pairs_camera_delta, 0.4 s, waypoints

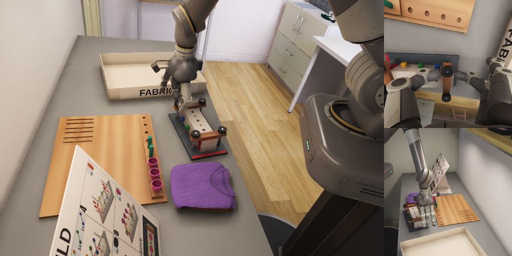R -47 -91 908, -14 77 63, -35 -63 69, 27, tips 0 -27 158, 30 95 176, 0 23 161, -30 95 177. Camera 588, 14 -77 -62

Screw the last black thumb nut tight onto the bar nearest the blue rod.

position x=+0 y=+1 z=+0 rotation rx=+6.5 ry=-37.7 rz=-30.9 grip=-1 thumb thumb_x=+0 thumb_y=+1 thumb_z=+0 index index_x=+0 index_y=+26 index_z=-16 middle middle_x=+0 middle_y=+1 middle_z=-1 ring ring_x=+0 ring_y=+28 ring_z=-18
